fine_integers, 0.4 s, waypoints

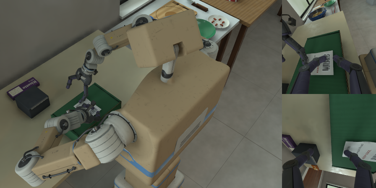R 501 7 106, 20 43 -88, -98 10 -18, 83, tips 0 -50 146, 0 49 147. L 352 18 112, 23 -76 -61, -96 -6 -29, 16, tips 0 19 147, 0 -14 146. Base. Camera -350 653 1310, 38 -54 -75, -76 -64 7
50115,674,10551,-18344,19420,2466,8324,0,-5049,14594,0,4935,14716,35206,1832,11192,17091,-18521,11155,1643,0,1871,14673,0,-1432,14608,0,0,0

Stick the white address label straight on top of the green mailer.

50071,632,9711,-18279,19489,2214,8574,0,-5066,14595,0,5231,14768,34874,5580,10534,17070,-18593,11331,1362,0,1651,14622,0,-1418,14606,10,2,2
